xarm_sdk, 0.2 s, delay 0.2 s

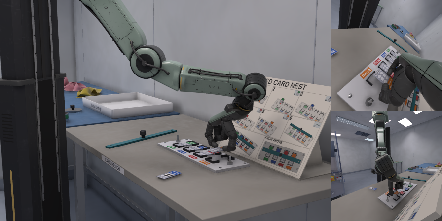R 504 183 891, -2 2 -100, -87 49 3, 16, tips 22 31 129, 24 79 130, 8 54 78, -14 50 69. Base. Camera 976 -1319 1326, -40 90 -19, 91 41 -1
arm.set_servo_cartesian([504.0, 183.1, 890.7, 178.5, 0.2, -119.4])
arm.set_gripper_position(118)
arm.move_thumb(22.5, 31.4, 128.9)
arm.move_index(23.6, 79.3, 130.0)
arm.move_middle(8.3, 53.8, 77.9)
arm.move_ring(-13.5, 50.4, 69.4)
base.move(0.0, 0.0, 0.0)

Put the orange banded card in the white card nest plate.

arm.set_servo_cartesian([508.6, 178.8, 880.9, 179.3, -0.3, -118.6])
arm.set_gripper_position(94)
arm.move_thumb(22.5, 32.5, 127.5)
arm.move_index(24.1, 75.6, 128.7)
arm.move_middle(8.3, 53.4, 78.2)
arm.move_ring(-13.5, 50.0, 69.9)
base.move(0.1, 0.0, 0.0)
